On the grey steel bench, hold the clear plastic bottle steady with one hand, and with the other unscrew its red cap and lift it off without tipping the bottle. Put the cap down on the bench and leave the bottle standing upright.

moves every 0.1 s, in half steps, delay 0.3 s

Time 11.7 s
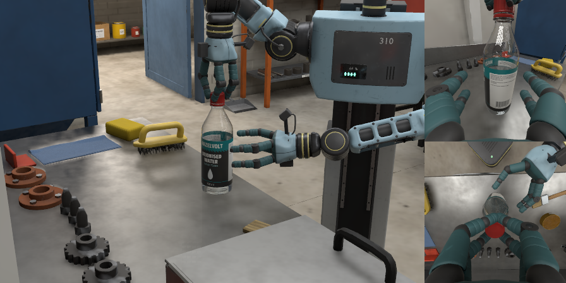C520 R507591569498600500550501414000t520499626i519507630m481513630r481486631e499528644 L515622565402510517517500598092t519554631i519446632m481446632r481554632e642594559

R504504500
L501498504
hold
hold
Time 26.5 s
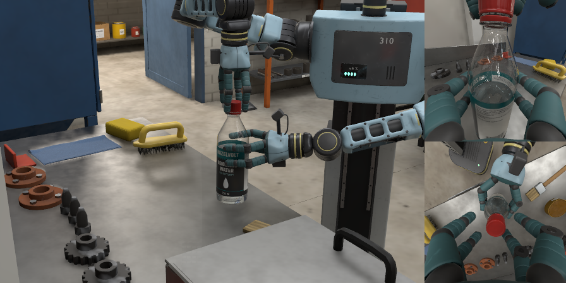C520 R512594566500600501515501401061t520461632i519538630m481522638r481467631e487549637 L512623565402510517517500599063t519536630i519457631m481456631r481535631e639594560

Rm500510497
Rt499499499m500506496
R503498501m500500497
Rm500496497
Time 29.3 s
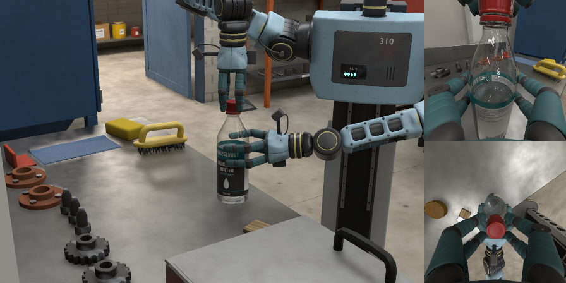C520 R511594565500600500530500595029t519477631i519523631m481523631r481476631e491540640 L512623565402511517517500599063t519536630i519457631m481456631r481535631e639594560

hold
Rt500508500i500492500m500492500r500508500
Rt500513500i500479494m500486500r500521494
Ri500477491r500523491
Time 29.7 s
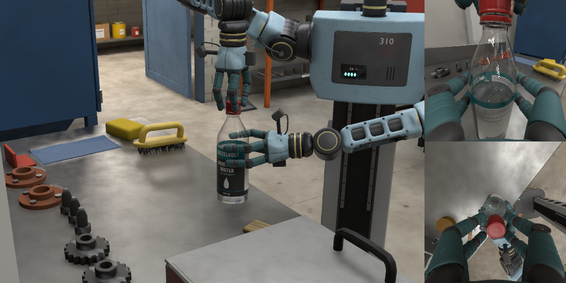C520 R511594565500600500542500591029t519477631i519523631m481523631r481477631e491540640 L512623565402511517517500599063t519536630i519457631m481456631r481535631e639594560

Ri500478490m500488500r500523490
Rt500505499i500478488m500485498r500522489
Rt500507498m500483496r500522489
Rt500509497
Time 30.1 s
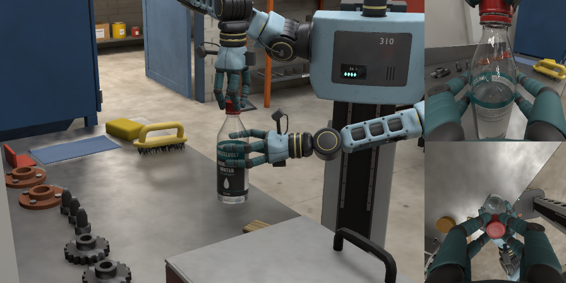C520 R511594565500600500542500591008t519488632i519512629m481516632r481486630e491540640 L512623565402511517517500599063t519536630i519457631m481456631r481535631e639594560

Rt500511496m500485496
Rt499512495
Rt499513494i500480489
hold
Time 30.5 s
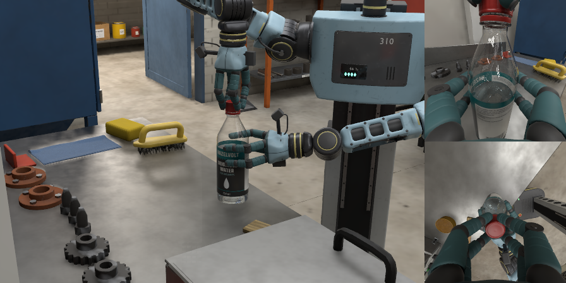C520 R511594565500600500542500591005t519489632i519510628m481514634r481487630e491540640 L512623565402511517517499599063t519536630i519457631m481456631r481535631e639594560

hold
R503498501499474503500e494508496
R503498501499444503500
R503498501499406503500
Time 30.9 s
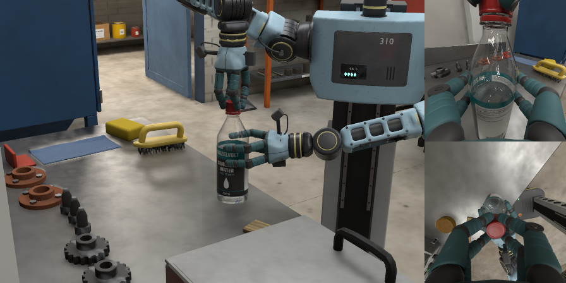C520 R511594565501600500542500591004t519491631i519511629m481514635r481487630e491540640 L512623565402511517517500599063t519536630i519457631m481456631r481535631e639594560

R501496504499382503500t499498501
R501496504499366503500t497495502m500489497
R503496501499360503500t494493502i500478488m501497499e493516494
R503496501501358502500t490490502m502502501r501522489
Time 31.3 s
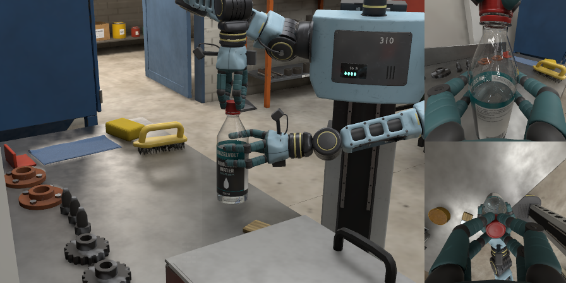C520 R511594565500600500509500600002t521493630i519511629m481510634r481487629e490542639 L512623565402511516516499599063t519536631i519457631m481456631r481535631e639595560

R503494501501358502500t488488501m502508502r501522489
R503494501499356503500t488485501i500479487m503511503r501522489
R505496502498358501500t496499500m500507502e496514495
R505496502500358500500t501516496m500499499r500519490
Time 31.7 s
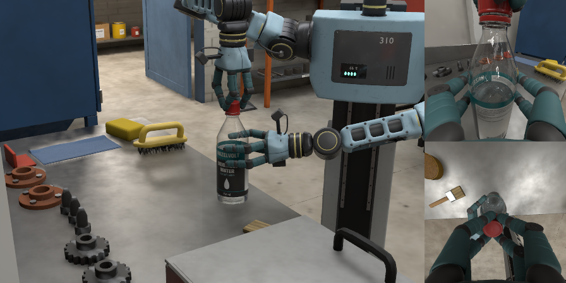C520 R511595565500600500435500576001t522492631i519509628m481504632r481486630e489544639 L512623565402511515515499599063t519536631i519457631m481456631r481535631e640595560

R503494503501360502500t505523495m500497499
R503494501501360502500t502518496m500494499
R503496501501362502500t500513497i500476486m500493499r500518491e495514493
R503496503500362500500t499511497m501493499r500517491
